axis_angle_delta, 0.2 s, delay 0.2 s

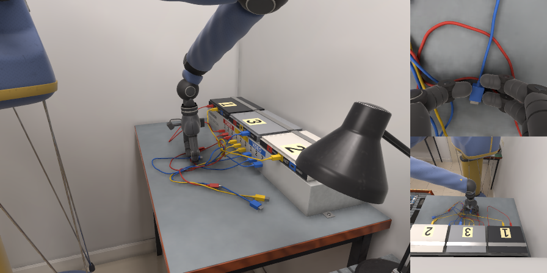R 534 -336 6, 5 -2 -100, 58 81 1, 14, tips 0 -22 159, 15 12 160, -15 17 160. Camera -112 -1038 464, 66 66 -36, 70 -71 -1

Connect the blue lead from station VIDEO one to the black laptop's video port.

position: 0.0 0.0 0.0; gripper: 0.0; thumb: 0.0 0.5 -0.2; index: 0.0 -0.4 -0.1; middle: 0.0 -0.3 -0.1
